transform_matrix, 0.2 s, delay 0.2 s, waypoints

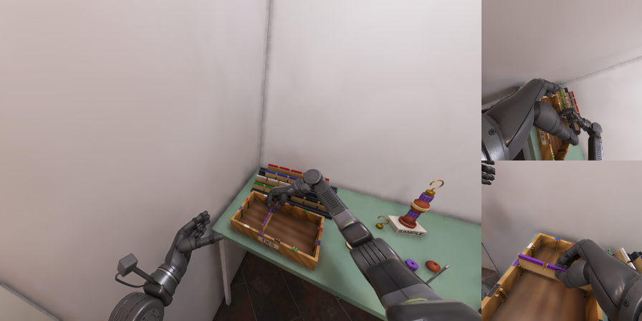R 512 -322 944, -16 41 -90, 78 61 14, 0, tips 15 39 124, 23 53 125, 5 53 125, -10 43 56, -21 39 54. L 391 -47 1099, 24 -96 13, -94 -20 27, 96, tips 15 12 123, 21 -106 124, 4 -106 125, -13 -107 122, -28 -104 102. Base. Camera 76 -30 1488, 82 -28 -50, -32 -95 0
right matrix: -0.607 0.778 -0.162 0.512 0.675 0.613 0.412 -0.322 0.420 0.141 -0.897 0.944; gripper: 0.000; thumb: 0.015 0.039 0.124; index: 0.023 0.053 0.125; middle: 0.005 0.053 0.125; ring: -0.010 0.043 0.056; little: -0.021 0.039 0.054
left matrix: 0.229 -0.943 0.242 0.391 0.186 -0.201 -0.962 -0.047 0.955 0.265 0.129 1.099; gripper: 0.096; thumb: 0.015 0.012 0.123; index: 0.021 -0.106 0.124; middle: 0.004 -0.106 0.125; ring: -0.013 -0.107 0.122; little: -0.028 -0.104 0.102
base: 0.000 0.000 0.000

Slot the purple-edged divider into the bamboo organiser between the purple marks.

right matrix: -0.603 0.782 -0.157 0.511 0.679 0.606 0.414 -0.322 0.419 0.143 -0.897 0.933; thumb: 0.017 0.066 0.111; index: 0.020 0.038 0.119; middle: 0.005 0.043 0.120; ring: -0.011 0.043 0.055; little: -0.020 0.038 0.054
left matrix: 0.227 -0.943 0.243 0.392 0.179 -0.204 -0.962 -0.048 0.957 0.262 0.122 1.099
base: 0.000 0.000 0.001
